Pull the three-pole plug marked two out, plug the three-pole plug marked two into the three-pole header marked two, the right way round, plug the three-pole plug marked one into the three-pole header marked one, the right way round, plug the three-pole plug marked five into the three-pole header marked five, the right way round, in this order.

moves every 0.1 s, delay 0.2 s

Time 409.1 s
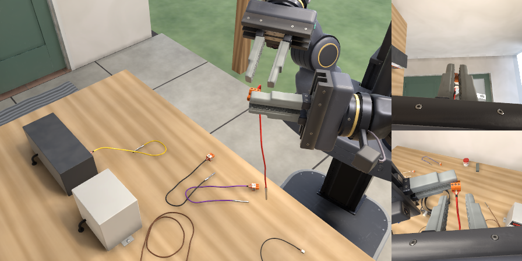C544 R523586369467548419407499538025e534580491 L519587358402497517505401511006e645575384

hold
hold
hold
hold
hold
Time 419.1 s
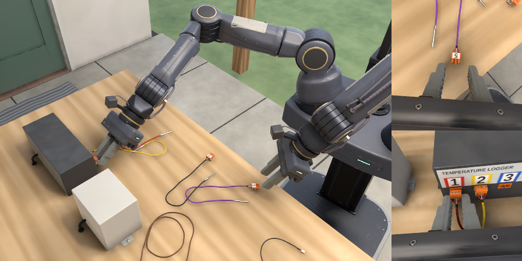C544 R433683411440558446433500575014e505636511 L541682396450587502504500600032e623574407

R494498494
hold
hold
R497498497
R499498499
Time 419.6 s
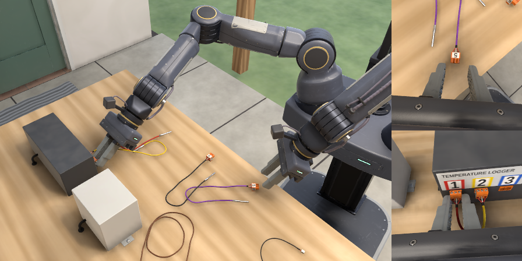C544 R433683410440559446433500575014e505636510 L541682397450587502504500600032e623575407

R502498501
R504498502
hold
hold
R502498501
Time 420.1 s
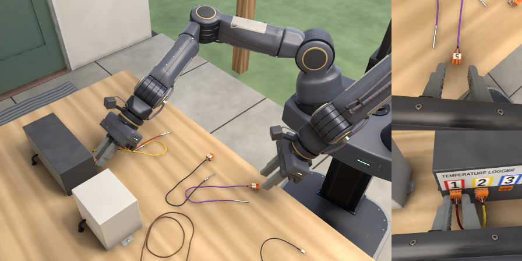C544 R433683410439558445433500575014e505636511 L541683396450587502504500600032e623575407

hold
R502498501
hold
R502498501500500501511
L500502500
L498505501
